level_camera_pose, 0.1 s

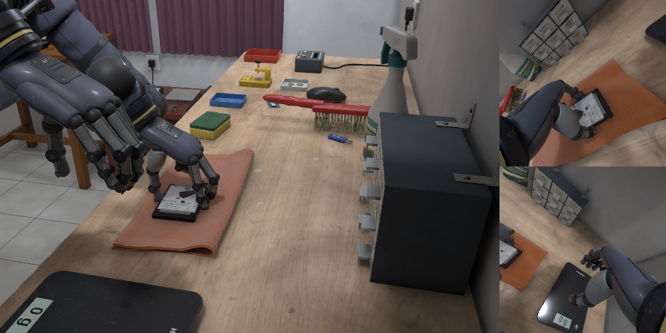R -174 243 453, 1 100 1, 98 0 -20, 70, tips 15 4 125, 21 89 125, 4 89 126, -12 89 121, -28 91 108. L -118 408 662, 0 100 0, -99 0 17, 67, tips 15 -7 125, 23 -90 128, 6 -88 125, -10 -43 56, -22 -42 51. Camera 1233, 0 47 88, 100 0 0
R456561363501600501598500480070t500500500i500500500m500500500r500500500l500500500 L470602415500600500401500517067t500500500i500500500m500500500r500500500l500500500

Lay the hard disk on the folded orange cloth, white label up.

Ri500501500 L470602415500600500401500517053t501479498i500503499m500513498r500501501l500501501
